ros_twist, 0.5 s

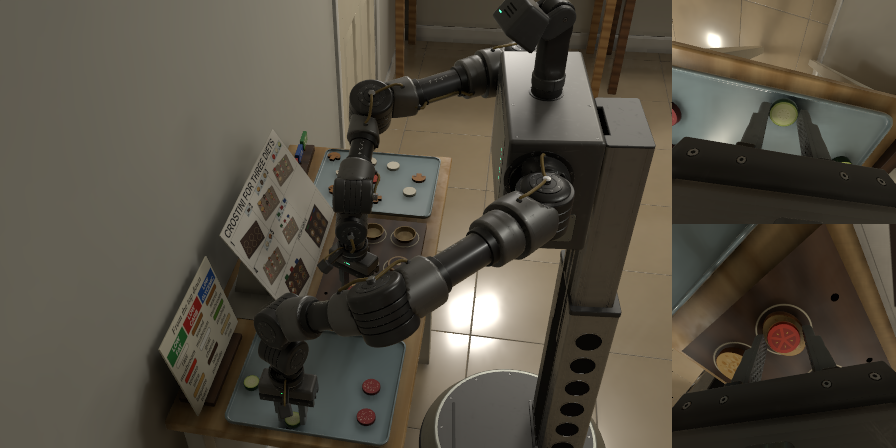R 445 110 46, 0 0 -100, 87 -50 0, 46. L 542 462 25, 1 0 -100, 100 -10 1, 35. Base. Camera 275 1379 1346, 12 -75 -65, -99 -12 -5

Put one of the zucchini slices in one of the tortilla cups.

right_twist: {linear: {x: 0.000, y: -0.016, z: 0.038}, angular: {x: 0.00, y: 0.00, z: 0.00}}
right_gripper: {position: 0.047}
left_twist: {linear: {x: -0.001, y: -0.008, z: 0.045}, angular: {x: 0.00, y: 0.00, z: 0.00}}
left_gripper: {position: 0.033}
cmd_vel: {linear: {x: 0.000, y: 0.000}, angular: {z: 0.000}}
